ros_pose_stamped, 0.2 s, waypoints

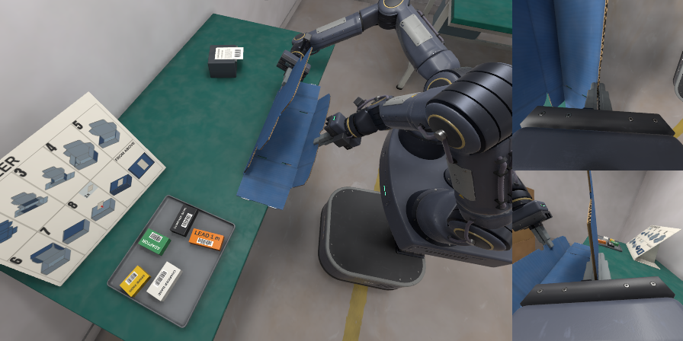R 547 -215 128, 14 99 1, 92 -13 38, 3. L 410 -40 56, 60 -7 -79, -79 10 -61, 3. Base. Camera 504 473 711, 11 -49 -87, -98 -20 -1
right_pose: {position: {x: 0.5467, y: -0.2154, z: 0.1278}, orientation: {x: -0.431, y: -0.554, z: -0.616, w: 0.357}}
right_gripper: {position: 0.0026}
left_pose: {position: {x: 0.4099, y: -0.0398, z: 0.0565}, orientation: {x: -0.626, y: 0.711, z: -0.237, w: 0.216}}
left_gripper: {position: 0.0025}
base: {forward: 0.0000, left: 0.0000, turn_left: 0.000}

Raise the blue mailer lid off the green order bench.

right_pose: {position: {x: 0.5286, y: -0.2121, z: 0.1150}, orientation: {x: -0.390, y: -0.590, z: -0.638, w: 0.304}}
right_gripper: {position: 0.0000}
left_pose: {position: {x: 0.4124, y: -0.0399, z: 0.0558}, orientation: {x: -0.626, y: 0.712, z: -0.236, w: 0.214}}
left_gripper: {position: 0.0000}
base: {forward: 0.0000, left: 0.0001, turn_left: 0.000}
